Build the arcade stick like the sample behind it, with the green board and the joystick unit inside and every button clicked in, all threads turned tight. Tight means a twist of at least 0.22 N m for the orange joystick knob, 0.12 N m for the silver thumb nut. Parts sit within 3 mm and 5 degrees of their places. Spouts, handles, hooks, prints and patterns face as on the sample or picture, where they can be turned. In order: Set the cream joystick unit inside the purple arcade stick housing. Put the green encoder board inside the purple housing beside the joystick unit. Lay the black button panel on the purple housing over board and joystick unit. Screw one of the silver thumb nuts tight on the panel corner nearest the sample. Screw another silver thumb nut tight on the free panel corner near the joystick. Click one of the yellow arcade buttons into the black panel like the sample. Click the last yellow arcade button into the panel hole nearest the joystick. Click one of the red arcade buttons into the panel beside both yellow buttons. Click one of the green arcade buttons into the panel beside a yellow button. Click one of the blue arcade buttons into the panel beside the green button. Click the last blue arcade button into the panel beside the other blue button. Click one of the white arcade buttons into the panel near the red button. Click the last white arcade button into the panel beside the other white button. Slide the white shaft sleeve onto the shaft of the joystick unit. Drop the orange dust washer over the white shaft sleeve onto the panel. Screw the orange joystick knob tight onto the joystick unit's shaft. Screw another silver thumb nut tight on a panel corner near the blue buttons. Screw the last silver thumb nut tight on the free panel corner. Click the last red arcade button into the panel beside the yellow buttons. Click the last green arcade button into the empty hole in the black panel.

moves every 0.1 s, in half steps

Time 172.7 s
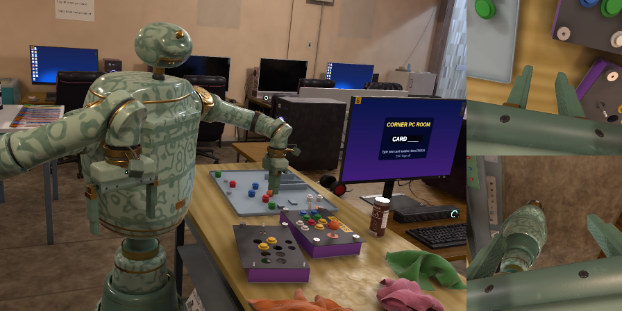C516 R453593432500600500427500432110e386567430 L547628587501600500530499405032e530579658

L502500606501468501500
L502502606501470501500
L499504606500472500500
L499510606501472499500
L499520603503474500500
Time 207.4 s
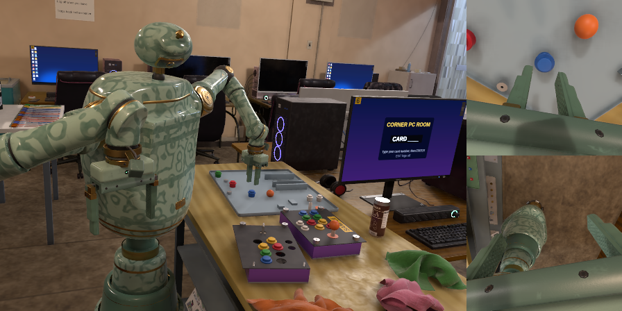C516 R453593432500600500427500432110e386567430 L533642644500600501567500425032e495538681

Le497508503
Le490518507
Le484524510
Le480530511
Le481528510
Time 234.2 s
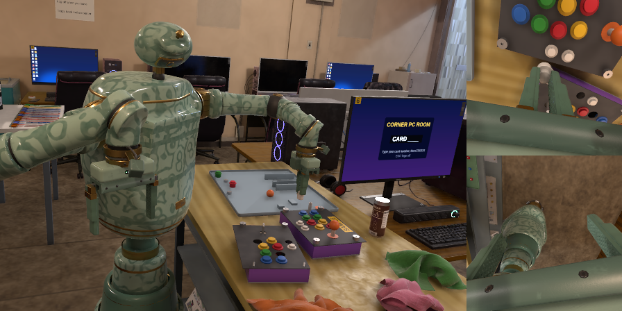C516 R453593432500600500427500432110e386567430 L566620560500600501530501405013e548558629

L465496397497536500500
L463498397499534501500
L464508399500530500500
L468520406499524499500
L477546433497514500500
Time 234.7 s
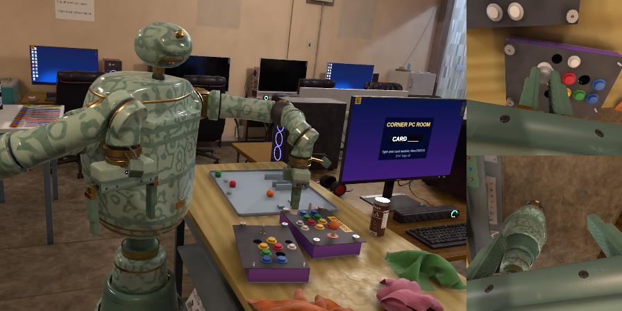C516 R453593432500600500427500432110e386567430 L557622531500600501500501400013e551561603

L488570464
L496566487
L499546499
L500524503
hold
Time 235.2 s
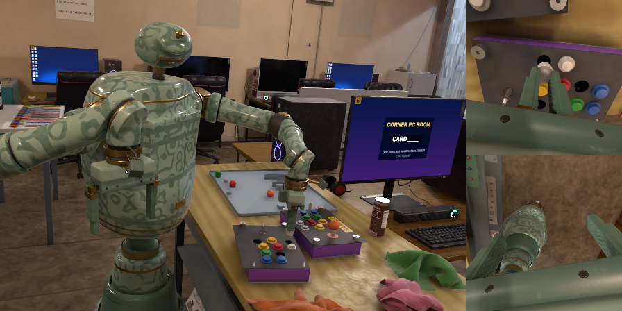C516 R453593432500600500427500432110e386567430 L555636526499600500498500400013e549570598

hold
hold
hold
L500514500501500501500
L500530500501500504500
L499530501
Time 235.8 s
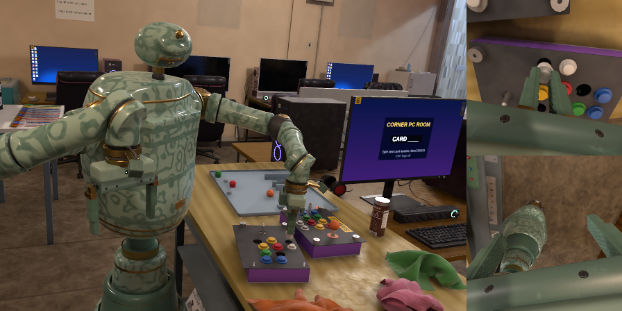C516 R453593432500600500427500432110e386567430 L555639527498600501498501400013e549573597

L499522501499500501500
L500520500
L499522501
L499522501
L500522500
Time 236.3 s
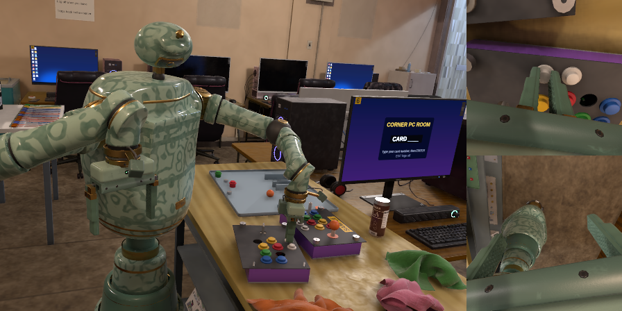C516 R453593432500600500427500432110e386567430 L555645527497600500498500400013e548577597

L499524501
L499530501
hold
hold
L499514501
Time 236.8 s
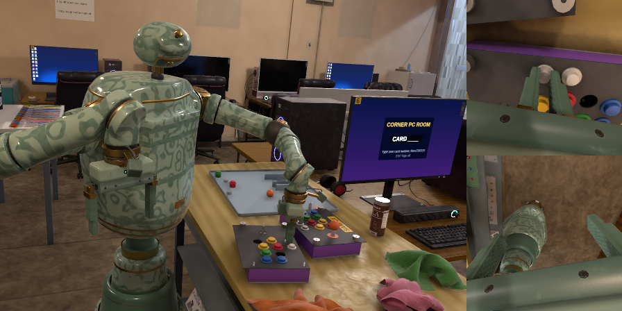C516 R453593432500600500427500432110e386567430 L555645527498600500498500400013e548577596

L499498501
L499496501
hold
hold
hold
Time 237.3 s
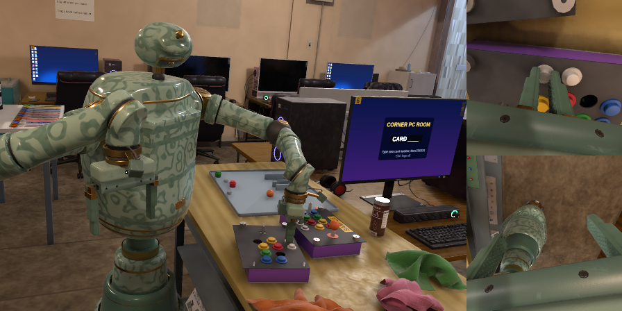C516 R453593432500600500427500432110e386567430 L555645527498600500498500400013e548577597

hold
L499498501500500500510
L500496500500500500508
L499478501500498500500
L500452500500494500500
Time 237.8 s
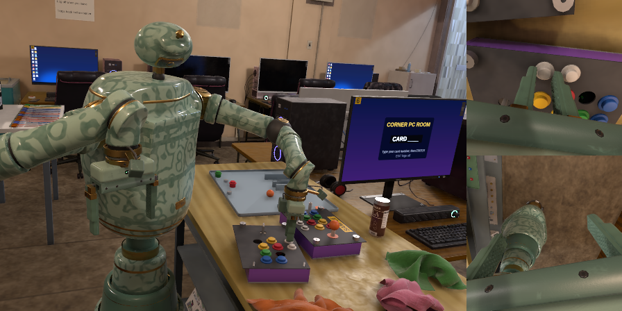C516 R453593432500600500427500432110e386567430 L555642527498600500500500400021e548575597

L501426504500486500500
L504412513500480500500
L517428544500476500500
L529454577501474501500
L536476598501474501500
